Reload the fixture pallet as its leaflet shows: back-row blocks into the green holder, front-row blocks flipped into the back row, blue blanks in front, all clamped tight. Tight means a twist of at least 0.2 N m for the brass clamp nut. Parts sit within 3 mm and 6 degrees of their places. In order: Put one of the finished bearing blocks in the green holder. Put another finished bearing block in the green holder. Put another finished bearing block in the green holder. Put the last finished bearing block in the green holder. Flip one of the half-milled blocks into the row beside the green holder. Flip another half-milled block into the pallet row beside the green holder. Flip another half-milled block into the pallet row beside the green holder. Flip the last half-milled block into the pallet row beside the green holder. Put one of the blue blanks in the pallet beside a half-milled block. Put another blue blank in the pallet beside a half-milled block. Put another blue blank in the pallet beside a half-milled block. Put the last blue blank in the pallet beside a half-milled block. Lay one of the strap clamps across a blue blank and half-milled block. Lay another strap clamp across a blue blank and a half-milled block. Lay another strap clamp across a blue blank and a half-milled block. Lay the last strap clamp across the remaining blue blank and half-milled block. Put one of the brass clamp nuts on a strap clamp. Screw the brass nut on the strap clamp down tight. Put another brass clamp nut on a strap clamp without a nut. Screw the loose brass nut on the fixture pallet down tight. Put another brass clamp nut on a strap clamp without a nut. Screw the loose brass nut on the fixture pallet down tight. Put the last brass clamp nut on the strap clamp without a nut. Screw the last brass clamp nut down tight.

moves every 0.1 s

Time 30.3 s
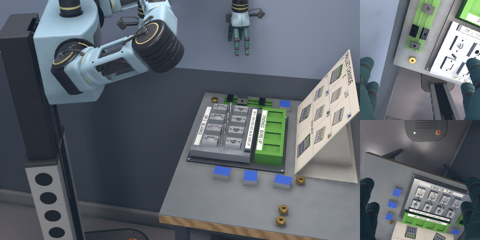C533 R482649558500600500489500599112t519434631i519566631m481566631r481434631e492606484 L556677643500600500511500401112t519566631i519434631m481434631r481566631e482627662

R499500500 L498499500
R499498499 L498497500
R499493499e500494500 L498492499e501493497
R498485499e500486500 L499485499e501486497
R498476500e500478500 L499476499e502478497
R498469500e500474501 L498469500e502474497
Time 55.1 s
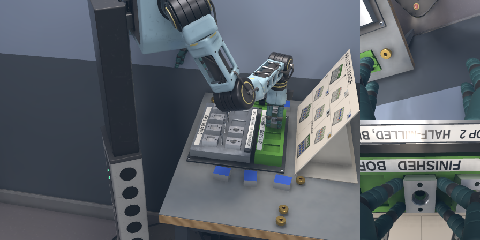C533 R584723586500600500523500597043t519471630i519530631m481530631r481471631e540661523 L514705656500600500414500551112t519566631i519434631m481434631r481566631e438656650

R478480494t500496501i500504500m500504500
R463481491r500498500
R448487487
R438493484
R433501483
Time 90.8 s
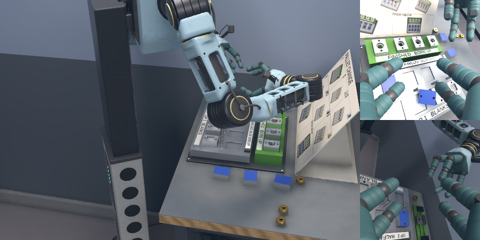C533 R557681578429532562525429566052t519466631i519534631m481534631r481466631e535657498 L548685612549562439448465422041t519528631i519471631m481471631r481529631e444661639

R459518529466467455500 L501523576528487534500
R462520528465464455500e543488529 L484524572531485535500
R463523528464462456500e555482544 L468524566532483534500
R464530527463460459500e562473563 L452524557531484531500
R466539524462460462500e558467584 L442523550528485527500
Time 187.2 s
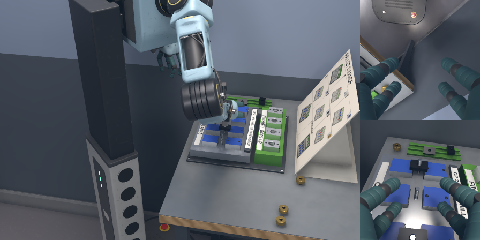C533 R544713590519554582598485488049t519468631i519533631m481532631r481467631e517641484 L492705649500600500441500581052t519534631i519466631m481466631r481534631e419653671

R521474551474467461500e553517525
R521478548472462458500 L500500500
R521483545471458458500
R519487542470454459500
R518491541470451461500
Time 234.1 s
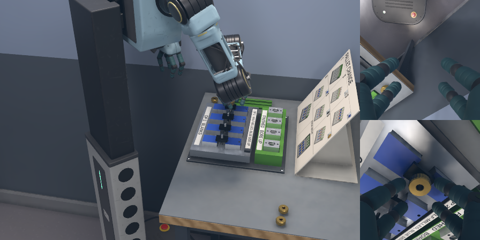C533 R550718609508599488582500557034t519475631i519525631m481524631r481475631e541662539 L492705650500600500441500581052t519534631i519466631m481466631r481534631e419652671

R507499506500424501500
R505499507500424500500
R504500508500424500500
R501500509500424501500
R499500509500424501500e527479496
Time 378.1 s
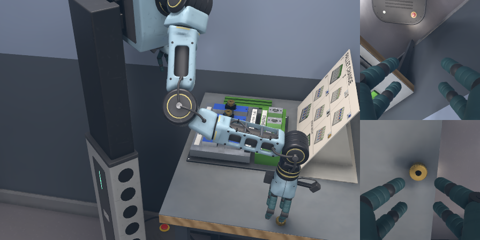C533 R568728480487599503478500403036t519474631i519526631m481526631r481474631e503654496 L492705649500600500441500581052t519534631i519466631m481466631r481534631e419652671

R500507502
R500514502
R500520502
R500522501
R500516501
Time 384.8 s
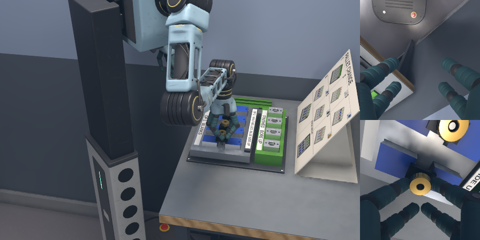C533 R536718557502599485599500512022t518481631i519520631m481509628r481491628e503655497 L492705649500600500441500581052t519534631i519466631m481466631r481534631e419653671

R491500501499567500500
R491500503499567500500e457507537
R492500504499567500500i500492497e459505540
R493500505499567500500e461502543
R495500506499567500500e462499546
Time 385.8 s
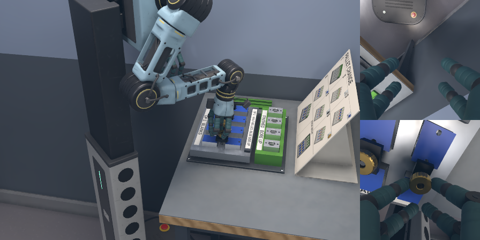C533 R532718561483599498515501401022t518482631i519520630m481510628r481490628e475657524 L492705650500600500441500581052t519534631i519466631m481466631r481534631e419652671

hold
hold
R499500498499492499500t500503499i500496499
R500500496500481499500t500501500i500501500
R501500494500462500500t500498500i500502500m500502500r500498500
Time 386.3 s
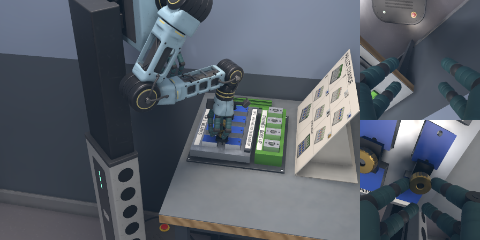C533 R532718560484599496523500403024t518481631i519521631m481510628r481490628e476657522 L492705650500600500441500581052t519534631i519466631m481466631r481534631e419652671

R502500492500445500500t500496500i500504500m500505500r500495500
R505500491500433500500t500494500i500506500m500510501r500490501e539501451
R507500492500428500500m500511502r500489502e545498449
R508500493501427500500t500498500i500501500m500510502r500490502e549494452
R509500495500426501500
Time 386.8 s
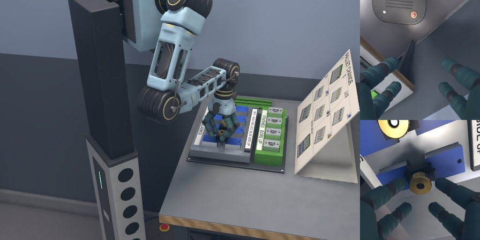C533 R534718557494599486590499456036t518475631i519527631m481521630r481479630e491657505 L492705649500600500441500581052t519534631i519466631m481466631r481534631e419652671

R509500497500426501500m500504501r500496501
R510500499500426501500
R510500502501426501500
R509500503501426501500
R507500505501426501500
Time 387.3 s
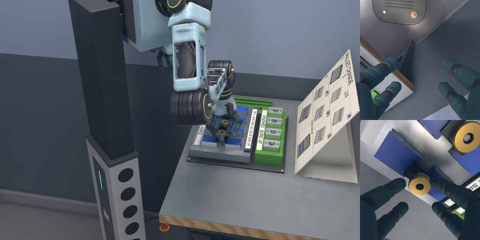C533 R539718558509599487582500557034t518475631i519525631m481524631r481476631e512651492 L492705649500600500441500581052t519534631i519466631m481466631r481534631e419653671

R506500507501427501500
R504499508500427501500
R503499509500426501500
R500499510500426501500
R498500510500426501500r500499500
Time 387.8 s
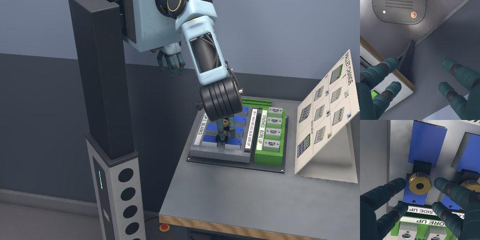C533 R540718562515599501492501600034t518475631i519525631m481524631r481476631e530642488 L492705649500600500441500581052t519534631i519466631m481466631r481534631e419653671

R496500509501426501500
R494500508501426501500
R493499507500426500500
R491499506500426500500
R490499504500426500500
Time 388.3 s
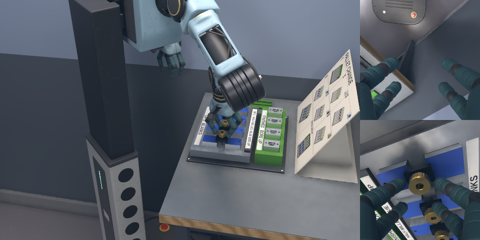C533 R538718565507599513409501542034t518475631i519525631m481524631r481475631e541635488 L492705649500600500441500581052t519534631i519466631m481466631r481534631e419653671

R490500502500426501500
R490500499500426501500
R490500498500430500500
R493499498500449500500
R495499498500471500500
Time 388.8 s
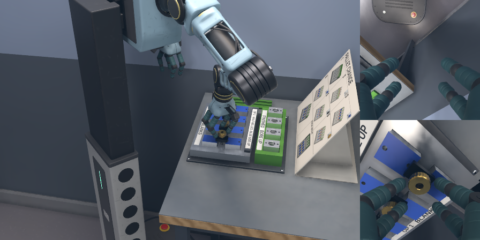C533 R534718565494599512411500454034t518475631i519525631m481524631r481475631e547632490 L492705649500600500441500581052t519534631i519466631m481466631r481534631e419653671

R498500499
hold
R499500500
hold
R499500500500501500500t500505500i500491500m500496500r500504500
hold
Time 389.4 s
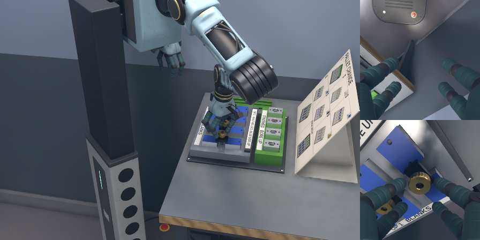C533 R533718565492599511420500440032t518476631i519524631m481524631r481475631e548632490 L492705649500600500441500581052t519534631i519466631m481466631r481534631e419653671

R499500500500503500500t500505500i500496500m500496500r500504500
R500500500500506500500t500505500i500501500m500496500r500504500
R501500501500511500500t501500500m500496500r500504500
R502500501500519500500m500496500r500504500
R503500501500533500500t500503499i500497500m500499500r500501500
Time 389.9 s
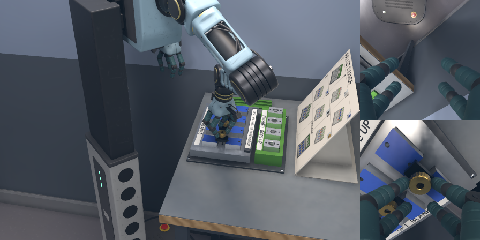C533 R534718565493599512414500449026t519479631i519521631m481518631r481482631e547632490 L492705650500600500441500581052t519534631i519466631m481466631r481534631e419653671

R505499501500550500500t500507498i500492498m500495498r500505498
R507499501500563500500t500508498i500491498m500494498r500506498
R508500499500570500500t500507498
R508500497500573500500
R508500495500574499500e478513497
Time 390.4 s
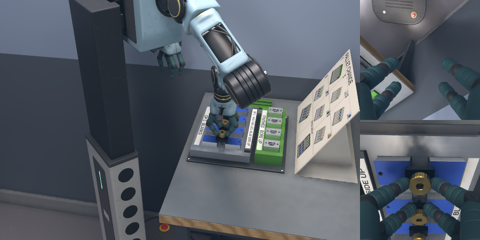C533 R537718565503599513405499530022t519481631i519519631m481512629r481487629e543634488 L492705649500600500441500581052t519534631i519466631m481466631r481534631e419653671

R507499494500574499500
R505499492500574499500
R504500491500574499500
R502500490500574500500
R500500490500575500500
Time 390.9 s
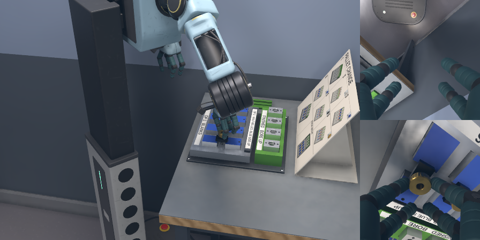C533 R540718563513599505468500595022t519481631i519520631m481511629r481488629e533640488 L492705649500600500441500581052t519534631i519466631m481466631r481534631e419652671

R497500490500575500500
R495500491499575500500
R494500491499574500500
R492500493499574500500
R491499494499574499500
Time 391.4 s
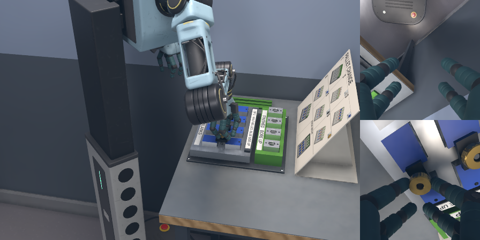C533 R539718558510599492566500575022t519481631i519520631m481511629r481488629e517648490 L492705649500600500441500581052t519534631i519466631m481466631r481534631e419652671

R490499496499574500500
R489500498499574500500
R489500500499575500500
R489500502499575500500
R490500504499574500500
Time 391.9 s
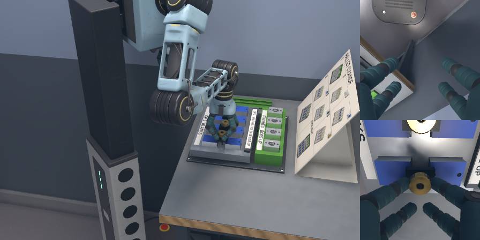C533 R535718557495599488595501470022t519481631i519520631m481511629r481488629e496655501 L492705649500600500441500581052t519534631i519466631m481466631r481534631e419652671

R491500506499574500500i499492497
R492500508499574500500
R494500509499574500500
R496500507499561500500
R498500504499539500500
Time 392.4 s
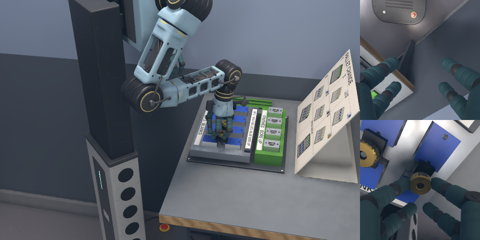C533 R532718560486599496531501405022t519482631i519520631m481511629r481488629e476656520 L492705650500600500441500581052t519534631i519466631m481466631r481534631e419652671

hold
R499499500500506499500
hold
hold
R499500498500491500500t500504499i499494498e505502490
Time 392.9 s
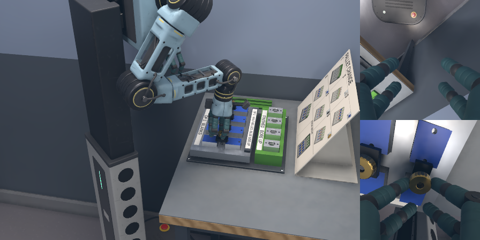C533 R531718561486599499508500400022t519481631i519520631m481511629r481488629e473655524 L492705650500600500441500581052t519534631i519466631m481466631r481534631e419652671

R500500497500481500500t500501500i500498500
R501500494500462500500t500499500i500501500m500501500r500499500
R503500492500445500500t500497500i500503500m500504500r500496500
R505500491500433500500t500495499i500505499m500506500r500494500e540501451
R507500491500428500500t500495500i500505500m500510502r500491502e547498449
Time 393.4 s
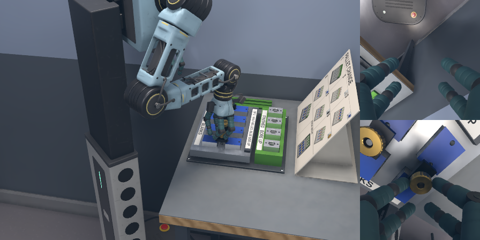C533 R532718559489599492559499419029t519478631i519523631m481514629r481485629e482657512 L492705649500600500441500581052t519534631i519466631m481466631r481534631e419653671

R508500492500426501500i500502500m500509502r500492502
R509500494500425501500m500507501r500493501
R510500497500425501500m500505501r500496501
R510500499500426501500
R509500501500426501500r500498500
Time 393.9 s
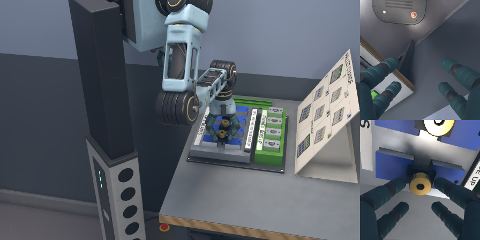C533 R536718557502599486599499512034t519475631i519525631m481524631r481476631e504654496 L492705649500600500441500581052t519534631i519466631m481466631r481534631e419653671

R509500503500426501500r500499500
R508499505500426501500
R507499507501426501500
R505499508501426501500
R503500509500425500500
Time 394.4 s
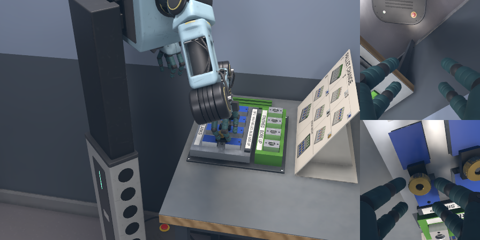C533 R540718560513599495539500592034t519475631i519525631m481525631r481475631e524646489 L492705649500600500441500581052t519534631i519466631m481466631r481534631e419653671

R501500509500425500500
R499500509500426500500
R497499509500426501500
R494499509500426501500
R493499508500425501500
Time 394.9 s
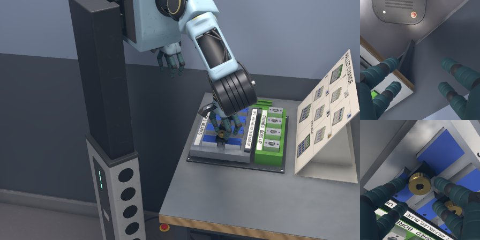C533 R539718564511599508438500579034t519475631i519525631m481525631r481475631e537638488 L492705649500600500441500581052t519534631i519466631m481466631r481534631e419653671

R491500506501425500500
R491500504501425500500
R489500502500426500500
R489499500500426500500
R490499498500429500500
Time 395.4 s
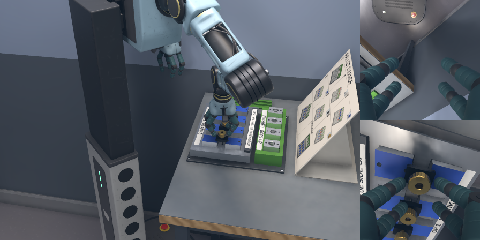C533 R536718566500599514400500495034t519475631i519525631m481525631r481475631e545633489 L492705649500600500441500581052t519534631i519466631m481466631r481534631e419653671

R493500498500449500500
R496500498500471501500
hold
hold
hold
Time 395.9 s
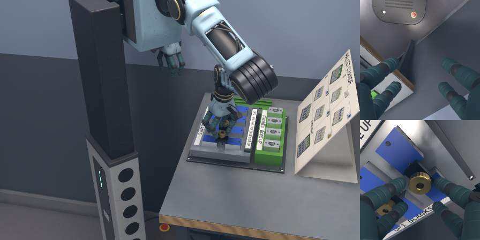C533 R534718565492599511418500443034t519475631i519525631m481525631r481475631e548632490 L492705649500600500441500581052t519534631i519466631m481466631r481534631e419653671

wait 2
R499500500500501500500t500505500i500496500m500495500r500504500
R499500500500502500500
R499500500500504499500t500505500i500496500m500495500r500504500
R500499500500508499500t500505500i500496500m500495500r500504500
R501499501500515500500t500501500i500496500m500496500r500504500
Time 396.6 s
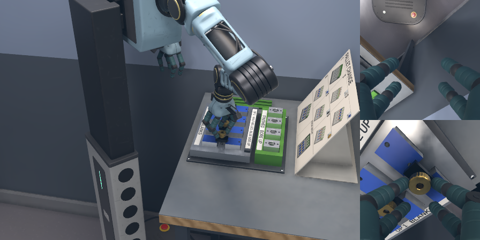C533 R534718565492599512416500445026t519480631i519521631m481520631r481479631e548632490 L492705649500600500441500581052t519534631i519466631m481466631r481534631e419653671

R502500501500525500500i500496500m500497500r500504500
R505500501500541500500t500504499i500498499m500497499r500502499
R507500501500557500500t500507498i500493498m500493498r500506498
R509500500500567500500t500508498i500492498
R508500498500572500500m500494498r500505499
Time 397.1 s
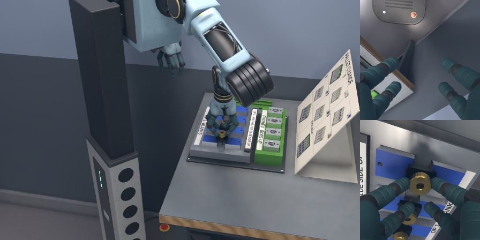C533 R536718566500599514400500503023t519481631i519520631m481512630r481486629e545633489 L492705649500600500441500581052t519534631i519466631m481466631r481534631e419653671

R508499496500574499500i500492497r500503499e480512497
R507499494500574499500e477514498
R505500493500574499500
R504500491500574499500
R502500490500575499500
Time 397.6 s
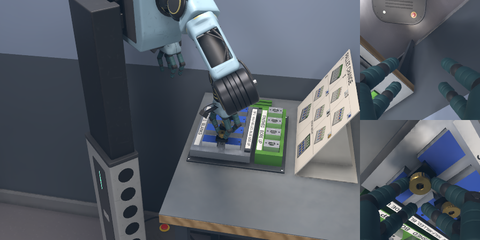C533 R540718563512599507452500588022t519481631i519520631m481509628r481489628e536639488 L492705649500600500441500581052t519534631i519466631m481466631r481534631e419652671

R500499490500575500500
R498499490500575500500
R496499491500574500500
R494500491500574499500
R492500492499574499500
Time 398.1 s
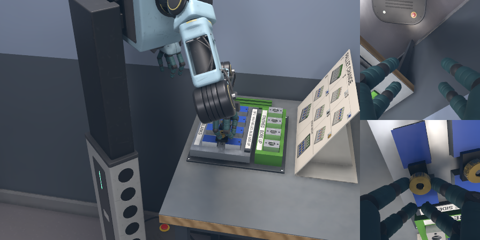C533 R540718559512599495543500590022t519481631i519520631m481509628r481489628e523646489 L492705649500600500441500581052t519534631i519466631m481466631r481534631e419652671

R491500494499574500500
R490499496500575500500
R489499498500575500500
R489500500499575500500
R489500502499574500500
